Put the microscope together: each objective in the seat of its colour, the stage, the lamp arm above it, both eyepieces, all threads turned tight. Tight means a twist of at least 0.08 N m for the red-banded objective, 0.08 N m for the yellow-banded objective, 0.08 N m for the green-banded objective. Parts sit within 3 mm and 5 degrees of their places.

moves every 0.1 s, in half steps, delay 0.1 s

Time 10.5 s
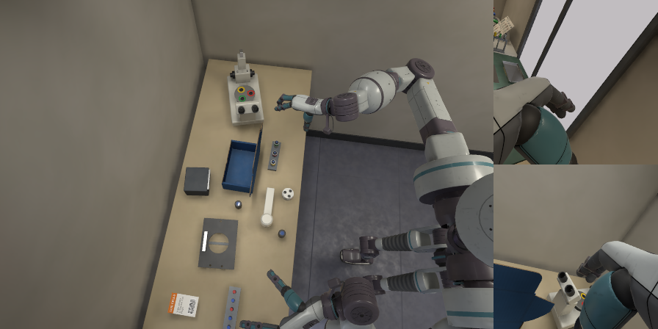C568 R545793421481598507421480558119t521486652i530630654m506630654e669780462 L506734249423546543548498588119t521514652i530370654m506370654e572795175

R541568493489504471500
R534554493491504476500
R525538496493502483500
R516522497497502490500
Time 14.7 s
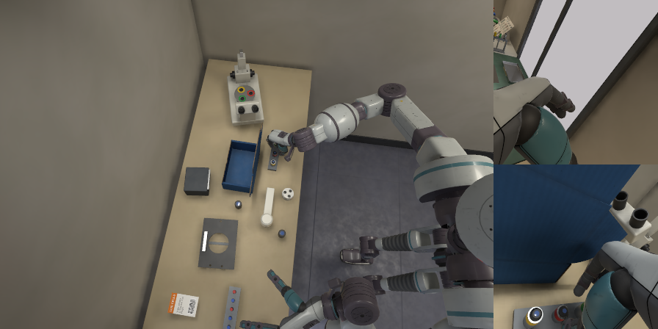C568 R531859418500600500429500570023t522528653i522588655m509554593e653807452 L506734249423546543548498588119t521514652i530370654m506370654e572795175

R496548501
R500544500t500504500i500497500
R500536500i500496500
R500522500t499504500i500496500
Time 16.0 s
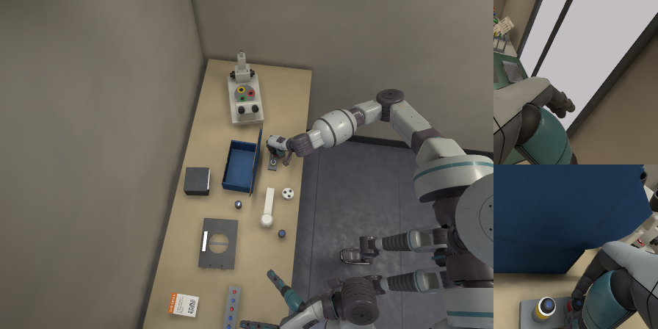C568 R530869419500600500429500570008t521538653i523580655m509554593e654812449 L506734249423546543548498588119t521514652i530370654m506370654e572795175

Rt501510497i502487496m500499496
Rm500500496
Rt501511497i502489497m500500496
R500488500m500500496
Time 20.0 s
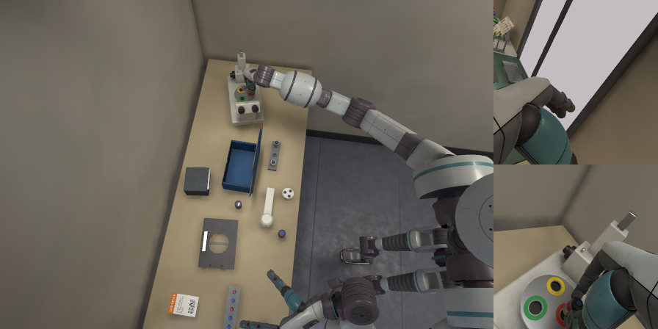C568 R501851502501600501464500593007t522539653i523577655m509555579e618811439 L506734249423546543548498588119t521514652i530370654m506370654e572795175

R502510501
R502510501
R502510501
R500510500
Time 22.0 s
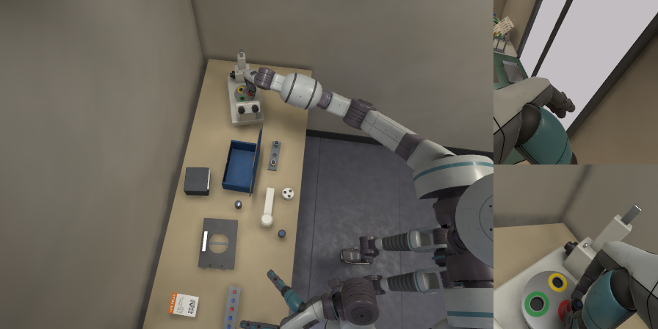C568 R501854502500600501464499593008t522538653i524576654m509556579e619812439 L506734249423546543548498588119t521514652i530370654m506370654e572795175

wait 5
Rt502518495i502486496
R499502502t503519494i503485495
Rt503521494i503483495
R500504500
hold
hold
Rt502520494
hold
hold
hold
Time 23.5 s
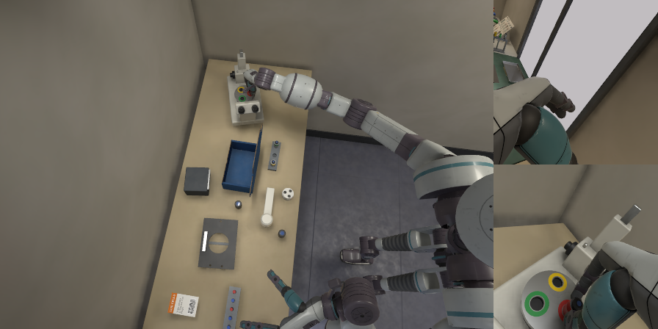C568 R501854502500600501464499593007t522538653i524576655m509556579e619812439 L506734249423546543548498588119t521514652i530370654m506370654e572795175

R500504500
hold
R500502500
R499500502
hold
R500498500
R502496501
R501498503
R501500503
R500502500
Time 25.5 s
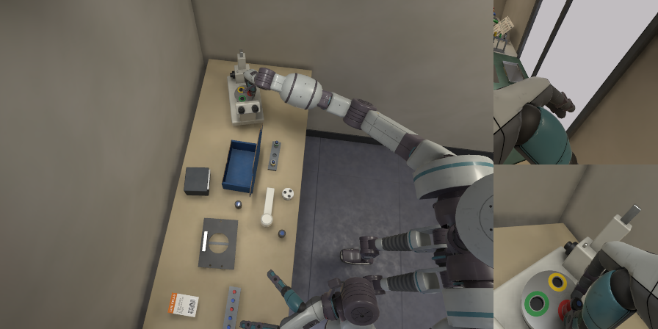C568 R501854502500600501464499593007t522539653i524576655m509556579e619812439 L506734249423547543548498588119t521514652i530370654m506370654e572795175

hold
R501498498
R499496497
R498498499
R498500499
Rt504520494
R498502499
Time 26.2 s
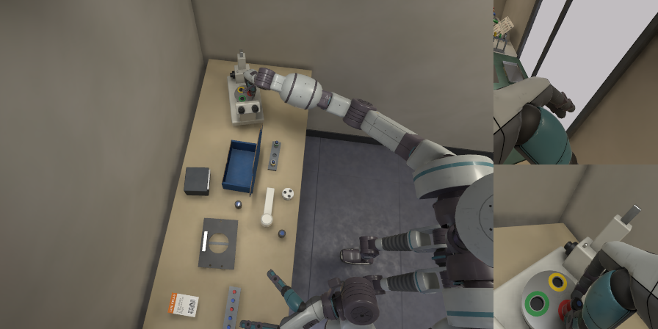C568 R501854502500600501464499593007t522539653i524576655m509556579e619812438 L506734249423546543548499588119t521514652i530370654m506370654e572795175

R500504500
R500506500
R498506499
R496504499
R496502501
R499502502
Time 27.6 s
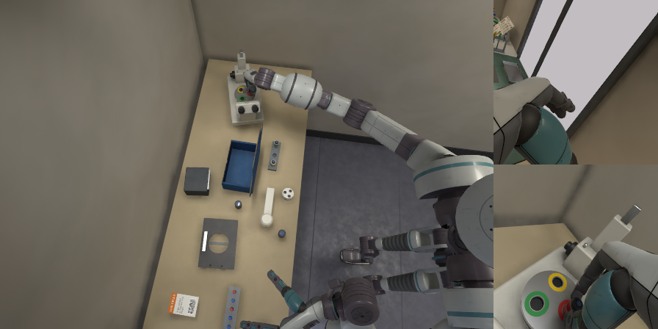C568 R501854502500600501464499593007t522538653i524576655m509556579e619812438 L506734248423546543548498588119t521514652i530370654m506370654e572795175

R502502501
R501504503
hold
R501502503
R501500504
R501502503
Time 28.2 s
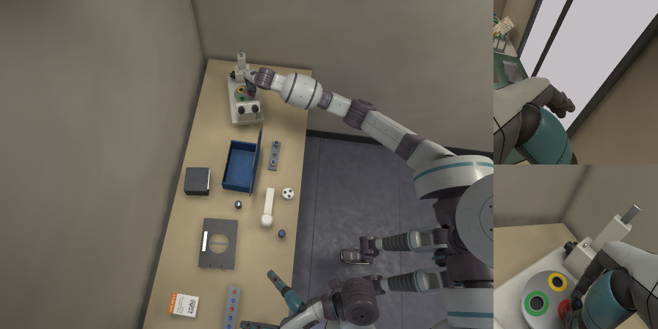C568 R501854502500600501464499593007t523538654i524576655m509556579e619812439 L506734248423546543548498588119t521514652i530370654m506370654e572795175

hold
R500504500
hold
R501504503
R503502503
R502500501
R500500500
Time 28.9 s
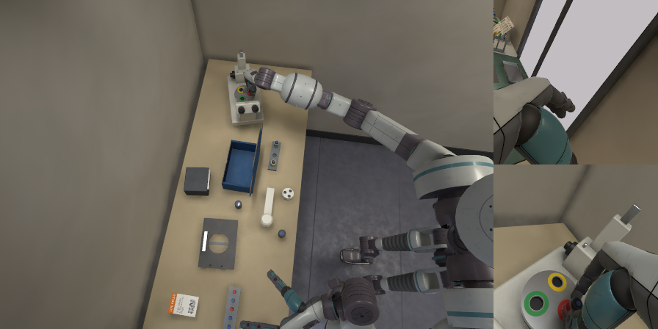C568 R501854502500600501464499593007t523538654i524576655m509556579e620812439 L506734248423546543548498588119t521514652i530370654m506370654e572795175

R501502498
hold
R500504500
R502504501
R503500499
hold
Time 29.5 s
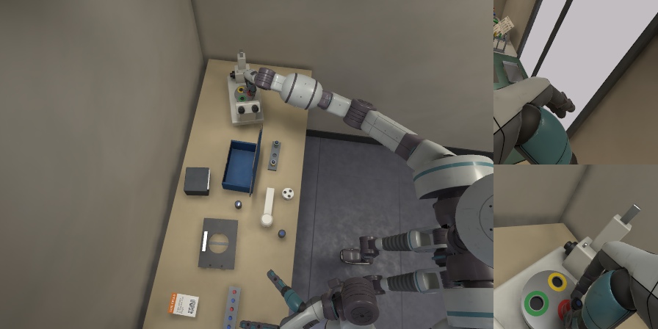C568 R501854502500600501464499593007t523539653i524577655m509556579e620812439 L506734249423546543548498588119t521514652i530370654m506370654e572795175

R501502498
R499502497
R498504499
hold
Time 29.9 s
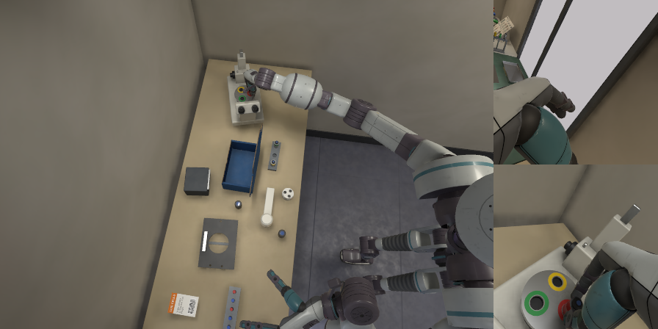C568 R501854502500600501464499593007t523539653i524577655m509556579e619813438 L506734249423546543548498588119t521514652i530370654m506370654e572795175

R501502498
R501500496
hold
R499498496
R499496497
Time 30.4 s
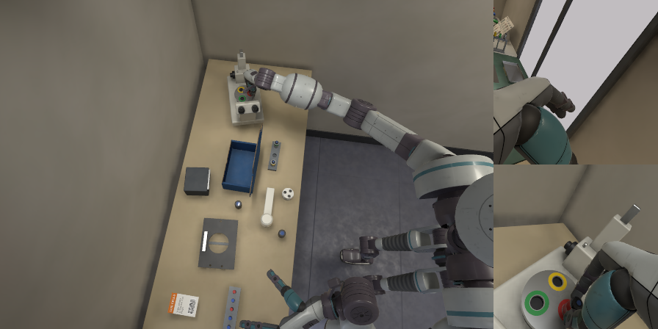C568 R501854502500600501464499593007t523539653i524577655m509556579e620813439 L506734249423547543548499588119t521514652i530370654m506370654e572795175

R498498499t501519493
R498500499
hold
R498502499
R498504499
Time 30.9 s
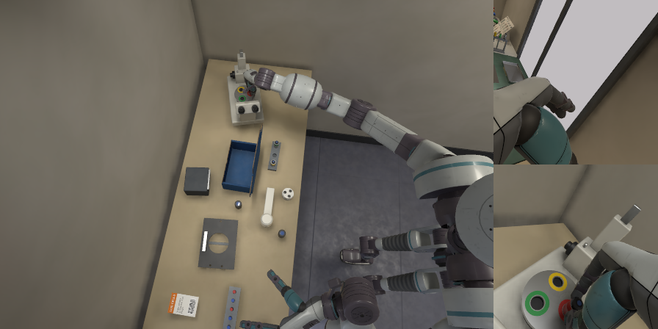C568 R501854502500600501464499593007t521539653i524577655m509556579e619813438 L506734249423546543548499588119t521514652i530370654m506370654e572795175

hold
R501506498
R499504497
R497502497
R497500501
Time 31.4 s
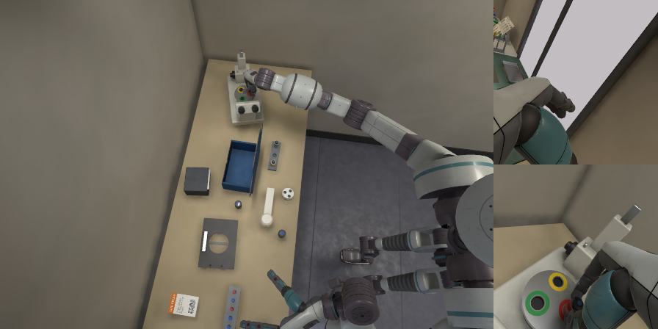C568 R501854502500600502464499593007t521539653i524577655m509556579e619813438 L506734249423546543548498588119t521514652i530370654m506370654e572795175

R499502502
Rt504520494
hold
R500504500
R498504499
R496502501
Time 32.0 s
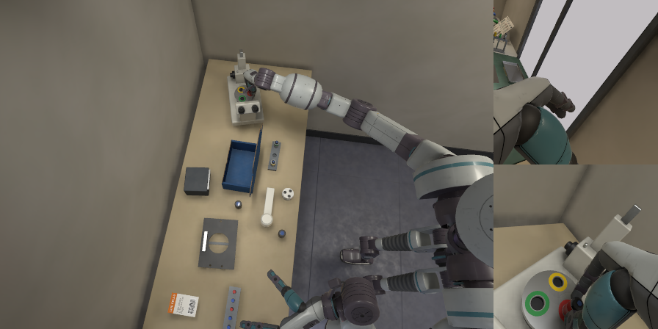C568 R501854502500600501464499593007t521539653i524577655m509556579e619813438 L506734249423546543548498588119t521514652i530370654m506370654e572795175

R497500501
R499502502
hold
R499504502
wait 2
R497500503
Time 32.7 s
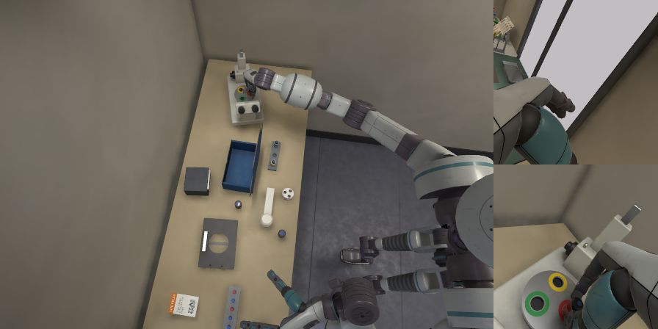C568 R501854502500600501464499593007t521538653i524576655m509556579e619813438 L506734248423546543548498588119t521514652i530370654m506370654e572795175

R499502502
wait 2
R499504502
hold
R499502504t505521494i502485495
R501502503
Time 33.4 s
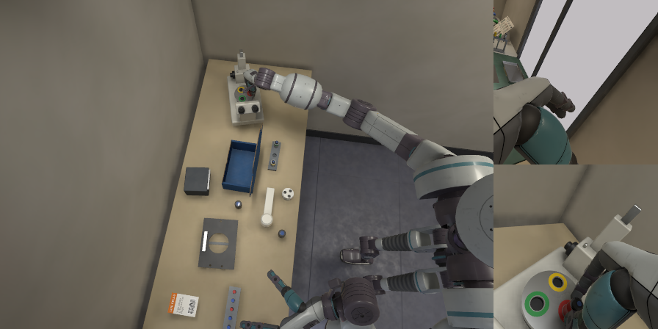C568 R501854502500600501464499593007t521538653i524576655m509556579e619812438 L506734248423546543548498588119t521514652i530370654m506370654e572795175

hold
hold
hold
R499504502
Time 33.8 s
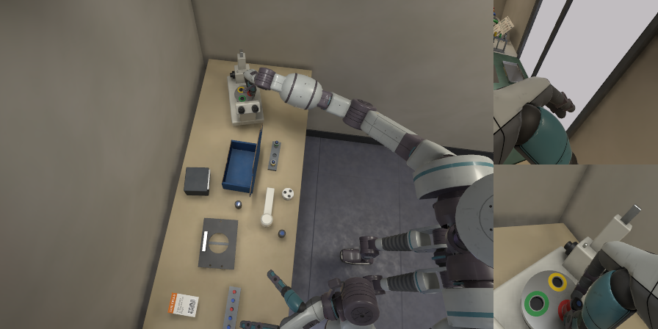C568 R501854502500600501464499593007t523538653i524576655m509556579e619813438 L506734249423546543548498588119t521514652i530370654m506370654e572795175

R501502503
R501500504
R501500503
hold
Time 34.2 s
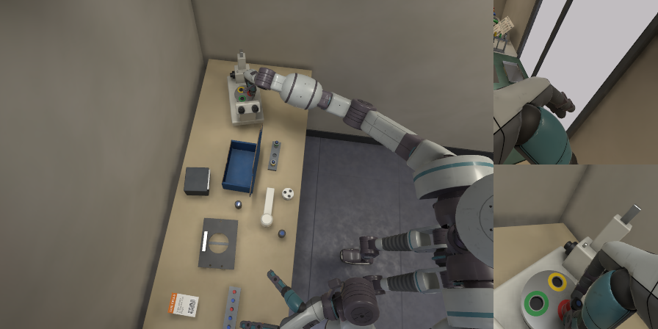C568 R501854502500600501464499593008t523538653i524576655m509556579e619813438 L506734248423546543548498588119t521514652i530370654m506370654e572795175

R499502502
R499504502t502520493i502484495
R500504500
R501504503
R503500503
R501500503
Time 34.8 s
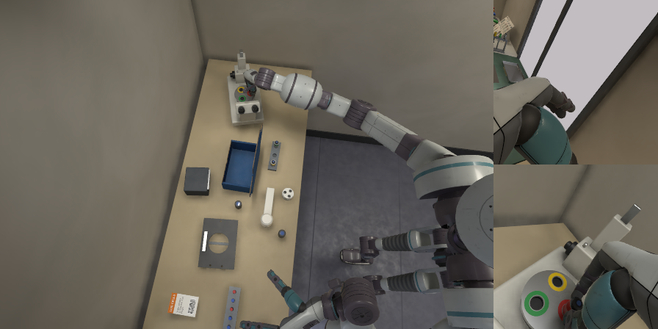C568 R501854502500600501464499593007t523538653i524576655m509556579e619813438 L506734249423546543548498588119t521514652i530370654m506370654e572795175

R500502500
hold
R500504500
Rt501521494
hold
R502502501
R502500501
R500502500
hold
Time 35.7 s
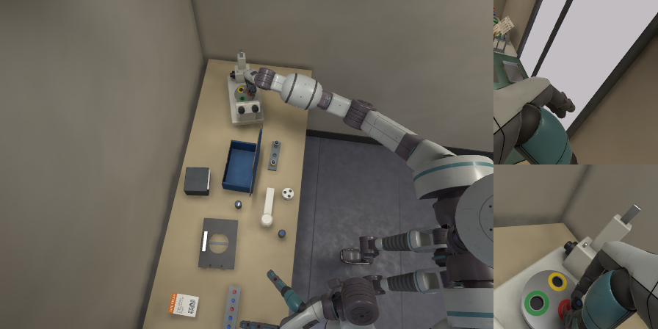C568 R501854502500600501464499593007t523539653i524577655m509556579e619813438 L506734249423546543548498588119t521514652i530370654m506370654e572795175

hold
hold
R501500498
R500498500
hold
R499500502t501519494
R499502502
R500504500
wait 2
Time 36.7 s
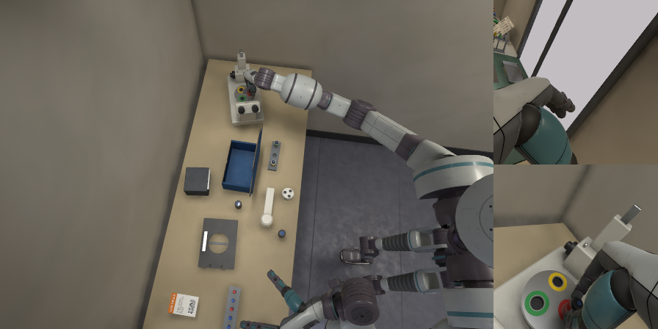C568 R501854502500600501464499593007t523539653i523577655m509556579e619813438 L506734249423546543548498588119t521514652i530370654m506370654e572795175

hold
R497500501
hold
R499500502
R499498502
hold
R500500500
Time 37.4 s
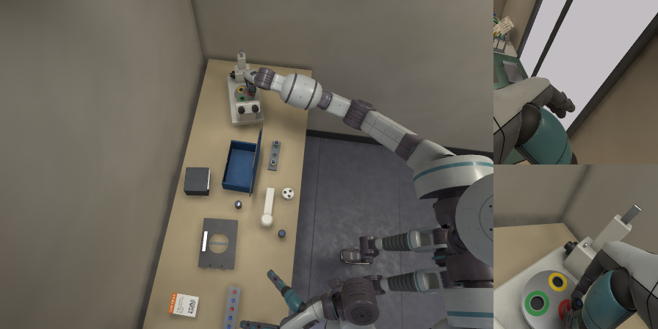C568 R501854502500600501464499593007t522539653i523577655m509556579e619813438 L506734249423546543548498588119t521514652i530370654m506370654e572795175

hold
R500502500
hold
R500504500t500520494
R500506500
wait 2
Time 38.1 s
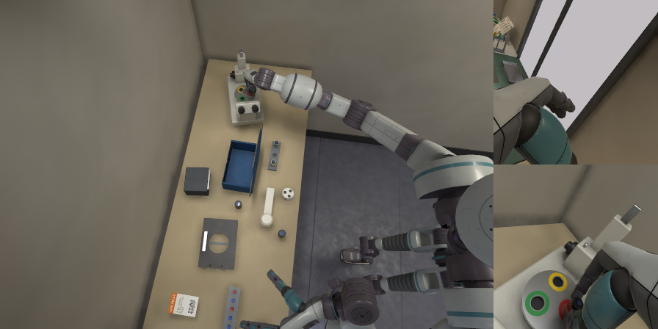C568 R501854502500600501464499593007t521539653i523577655m509556579e619813438 L506734249423546543548498588119t521514652i530370654m506370654e572795175

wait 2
R499502502
R501500503
hold
R501498504
R501498503
R500498500
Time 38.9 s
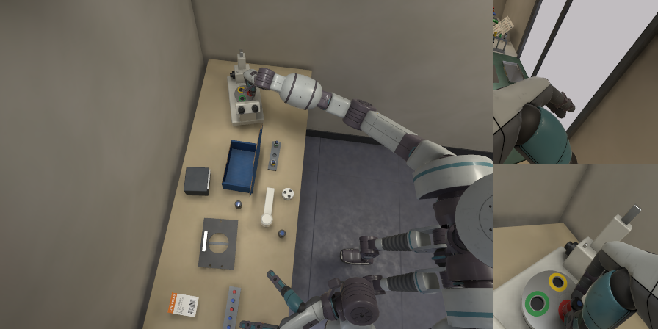C568 R501854502500600501464499593007t521539653i523577655m509556579e619813438 L506734249423546543548498588119t521514652i530370654m506370654e572795175

R500500500
R500502500
hold
R502504501
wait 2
Rt502518494
Rt502517495i503485496
Rt502516495i502487496
Rt502515495
Rt501514496i501488497
hold
Rt501513496i502489497
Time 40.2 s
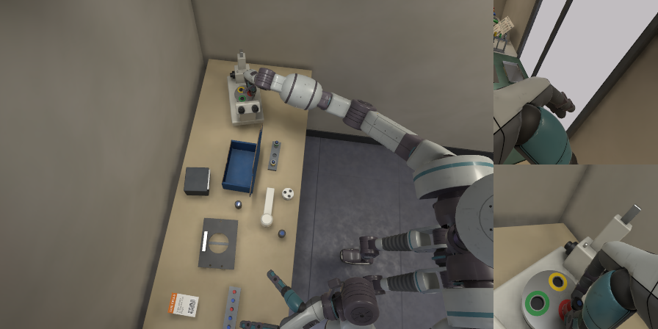C568 R501854502500600501464499593008t521538653i524577655m509556579e619813438 L506734249423546543548498588119t521514652i530370654m506370654e572795175

R499502502
hold
R499500502
R499500504i501490497
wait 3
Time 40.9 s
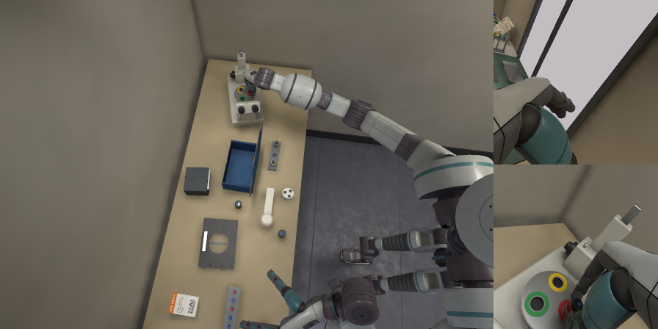C568 R501854502500600501464499593008t521538653i524576655m509556579e619813438 L506734249423546543548498588119t521514652i530370654m506370654e572795175

hold
R500500500
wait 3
Rt501505499i501496499m500500501
Rt500496500i501504500m500500503
Rt498496500i502504500m500500504
Rt492498500i507502500
Rt486503500i512497500m500500503
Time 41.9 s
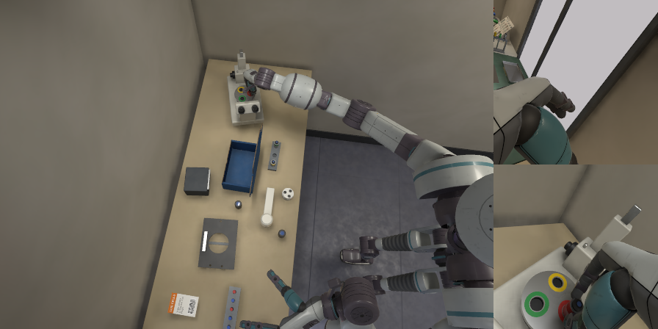C568 R501854502500600501464499593013t518534653i527580655m509556582e619813438 L506734249423546543548498588119t521514652i530370654m506370654e572795175

Rt485508500i514493500
Rt490509500i509492500m500500502
Rt499510500i502492499
Rt506510499i496490498m500500501
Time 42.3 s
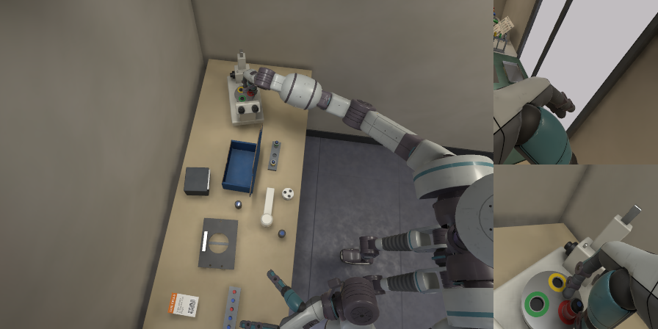C568 R501854502500600501464499593000t504543653i540571655m509556585e619813438 L506734249423546543548498588119t521514652i530370654m506370654e572795175

Rt509510499i494489497m500500501
Rt510506499i495494498
Rm500500501
Rt510505499i495495498
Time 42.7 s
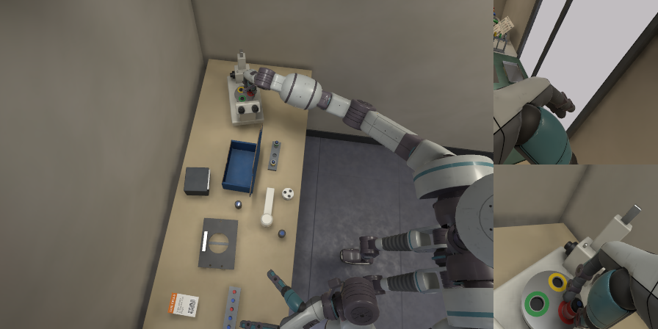C568 R501854502500600501464499593000t507543653i536569655m509556586e619813438 L506734249423546543548498588119t521514652i530370654m506370654e572795175

Rt511506499i495495498
Rt512507498i494495497m500500501
Rt513508498i494494497
R500500500t512508497i494493497
